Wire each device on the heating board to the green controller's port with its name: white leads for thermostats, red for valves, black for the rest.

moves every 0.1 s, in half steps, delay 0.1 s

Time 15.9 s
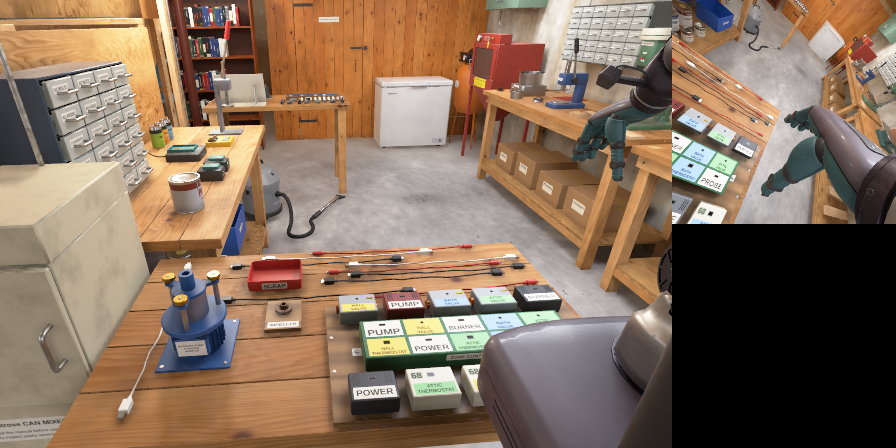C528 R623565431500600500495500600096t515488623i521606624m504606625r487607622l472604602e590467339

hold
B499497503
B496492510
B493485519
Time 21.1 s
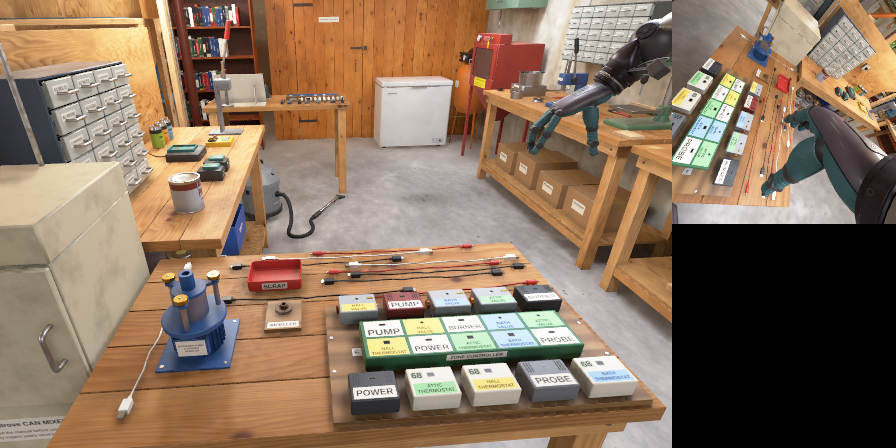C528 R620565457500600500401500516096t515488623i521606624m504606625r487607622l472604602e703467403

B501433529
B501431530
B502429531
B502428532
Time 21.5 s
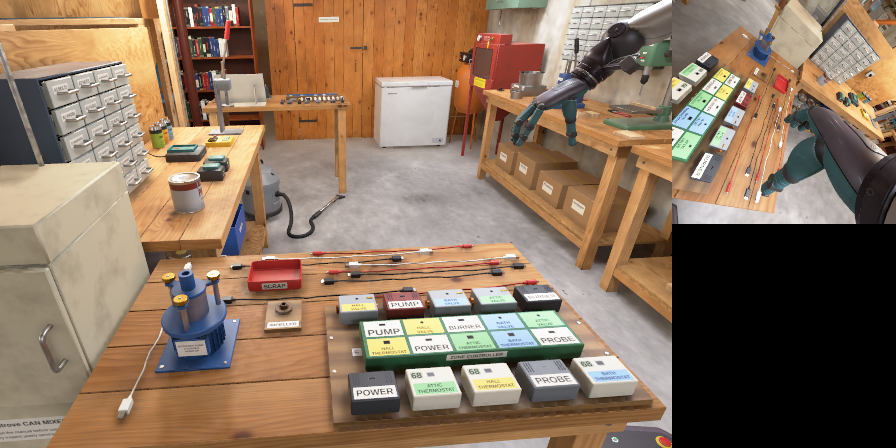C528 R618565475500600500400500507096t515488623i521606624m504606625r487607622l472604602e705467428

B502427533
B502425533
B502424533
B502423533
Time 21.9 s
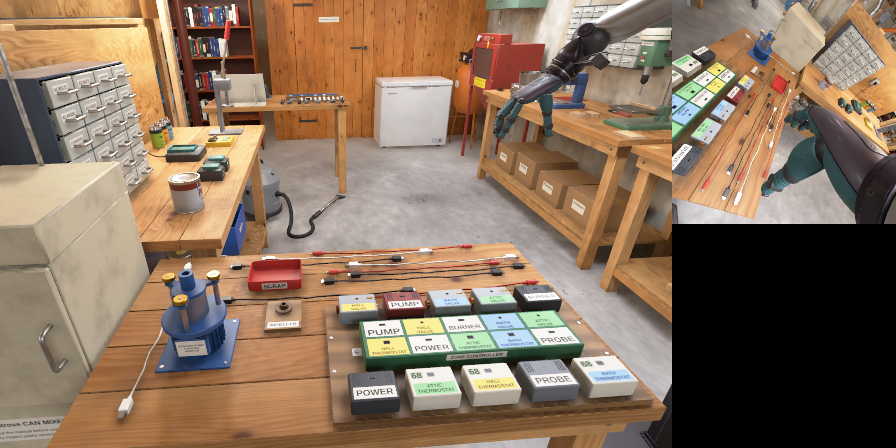C528 R614565494500600500400500497096t515488623i521606624m504606625r487607622l472604602e705467455

B501423534
B501422534
B502422534
B502422534
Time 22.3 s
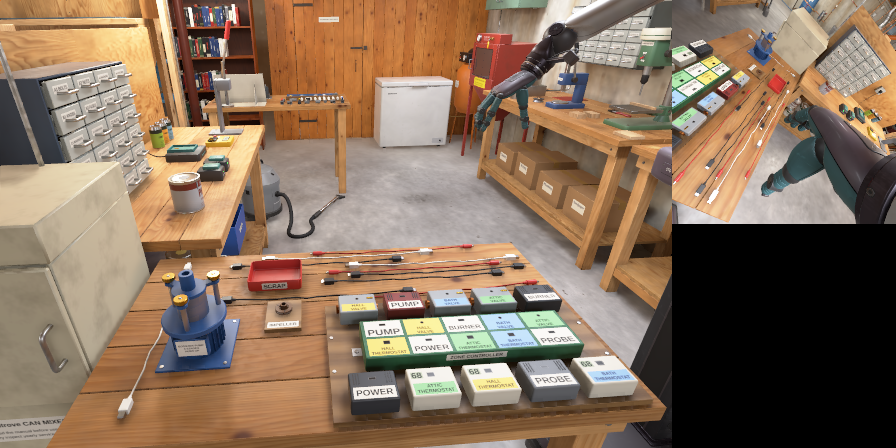C528 R608565513500600500401500487096t515488623i521606624m504606625r487607622l472604602e703467484

B502422534
B502421535
B502422534
B502422534
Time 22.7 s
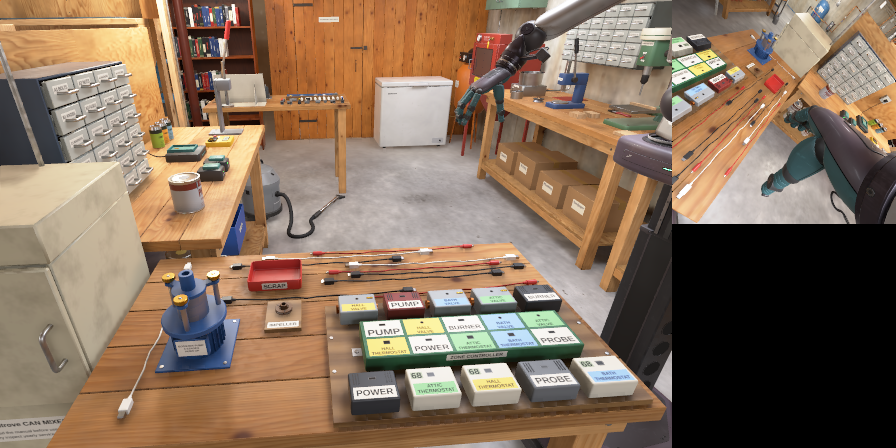C528 R600565532500600500403500477096t515488623i521606624m504606625r487607622l472604602e698467513

B502423533
B502424534
B502426533
B502427532
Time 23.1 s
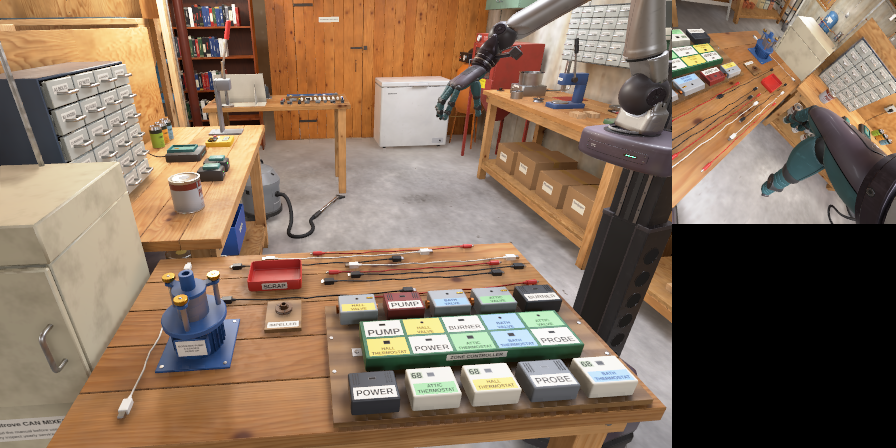C528 R590565550500600500405500468096t515488623i521606624m504606625r487607622l472604602e689467540

B501428531
B501429531
B501430531
B502432530
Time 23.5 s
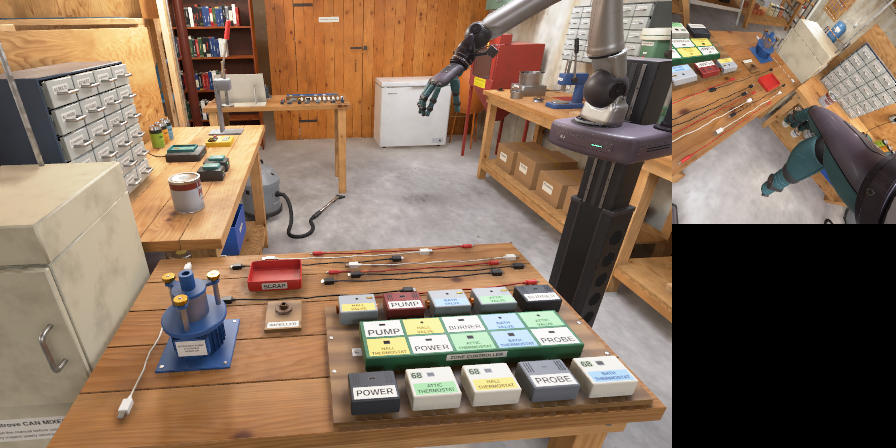C528 R580565566500600500409500459096t515488623i521606624m504606625r487607622l472604602e679467566

B502435529
B501437527
B501439526
B501441526
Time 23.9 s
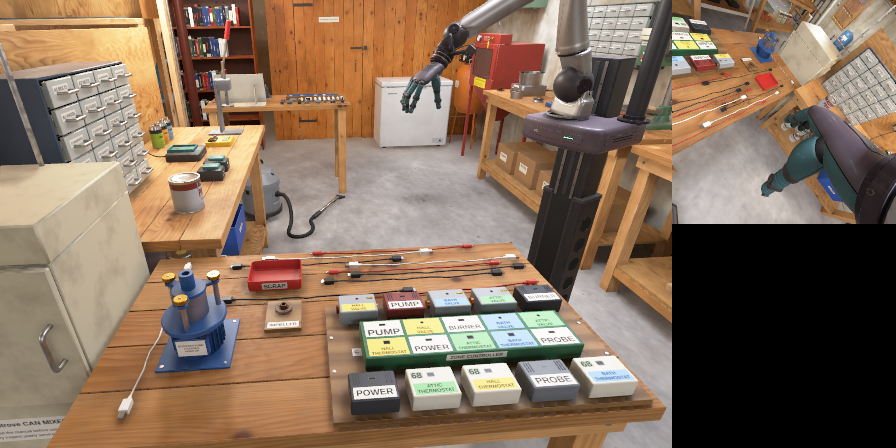C528 R569565579500600500413500452096t515488623i521606624m504606625r487607622l472604602e668467587

B501444525
B500447523
B500449522
B501452521
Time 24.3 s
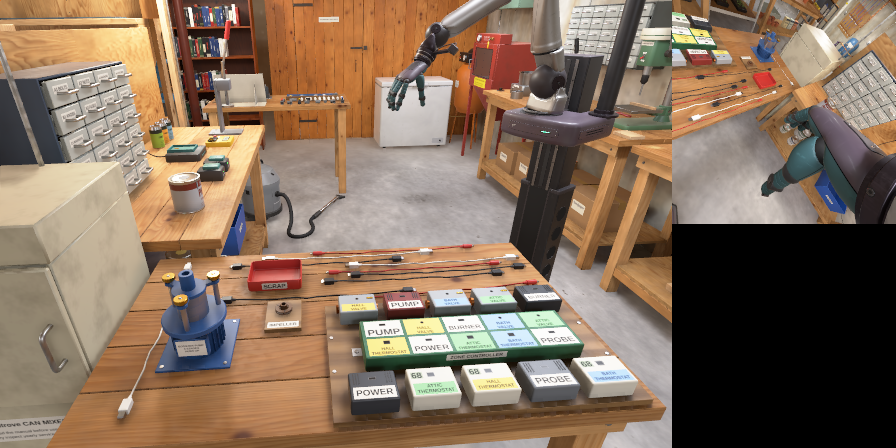C528 R559565590500600500416500445096t515488623i521606624m504606625r487607622l472604602e657467605

B501455520
B501458518
B500461517
B500465516
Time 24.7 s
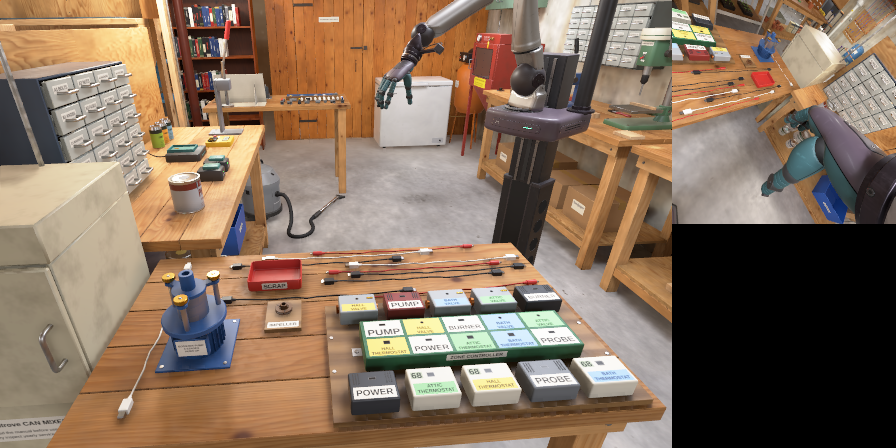C528 R550565597500600500419500441096t515488623i521606624m504606625r487607622l472604602e647467619

B500468514
B500472512
B500475511
B500478510
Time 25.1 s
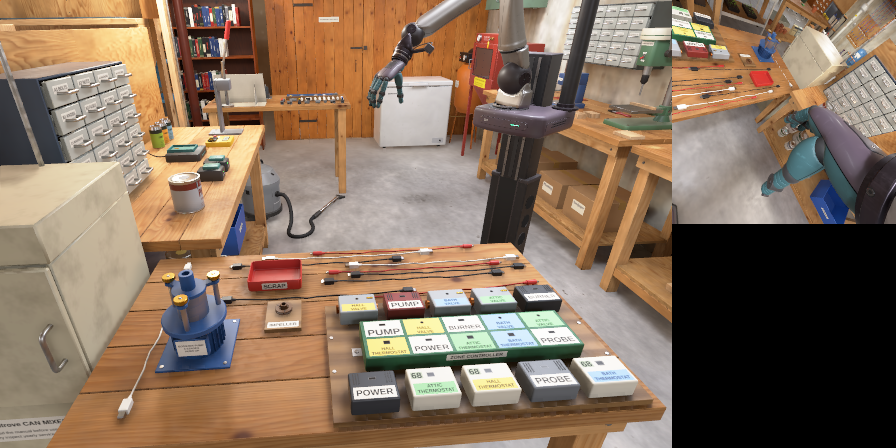C528 R544565603500600500422500438096t515488623i521606624m504606625r487607622l472604602e639467629

B500482508
B500486506
B500489505
B500493503
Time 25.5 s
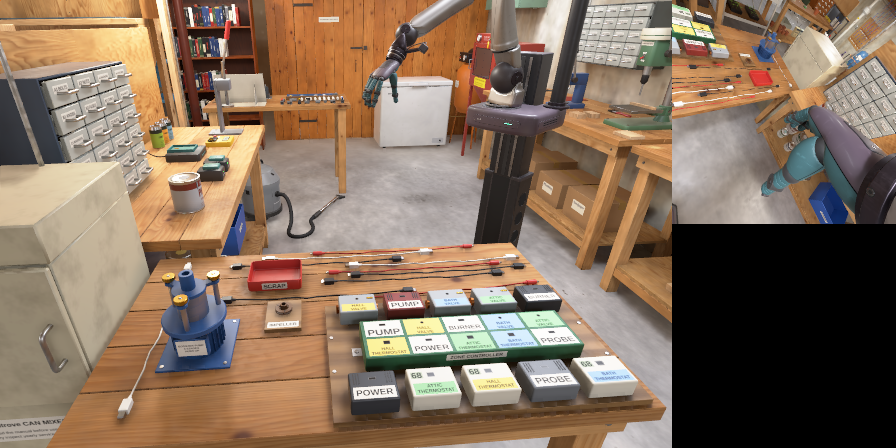C528 R540565605500600500423500436096t515488623i521606624m504606625r487607622l472604602e634467634

hold
B502498502
B506495508
B512490516
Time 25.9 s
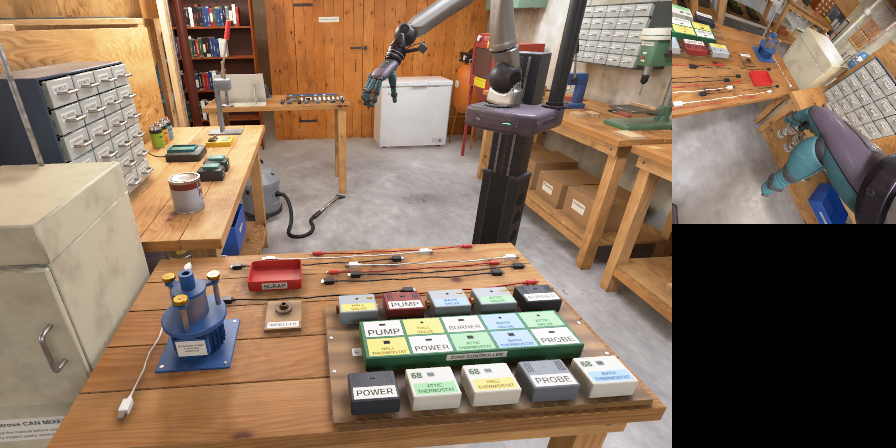C528 R540565605500600500424500435096t515488623i521606624m504606625r487607622l472604602e633467635

B518485523
B524481530
B529477537
B534473544
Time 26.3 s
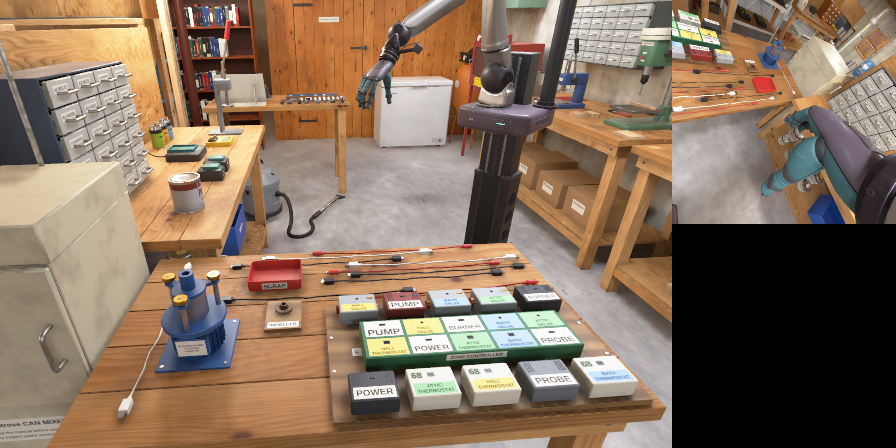C528 R533565596500600500429500430096t515488623i521606624m504606625r487607622l472604602e625467633

B538470550
B543468555
B547465560
B551462564
